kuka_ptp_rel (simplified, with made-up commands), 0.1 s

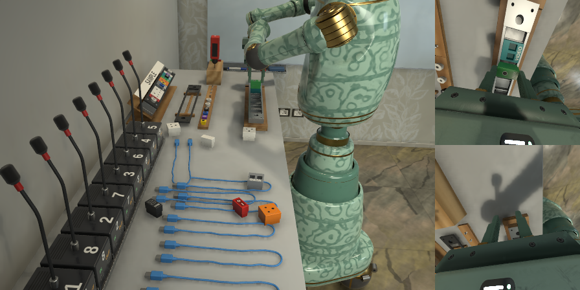R joints 57 76 -66 117 105 -97 -29, 383 -378 911, 0 0 -100, -99 -15 0, 34. L joints 64 -21 -80 71 97 -123 -132, 341 -183 899, 0 0 -100, -99 -16 0, 44. Torso joints 346. Base. Camera 130 1512 1474, 19 -86 -47, -97 -22 1

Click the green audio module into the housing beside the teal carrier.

L: PTP_REL {A1 -0.35, A2 0.32, A3 -0.03, A4 0.32, A5 -0.39, A6 0.37, A7 -0.30}
L: GRIP(33.8)
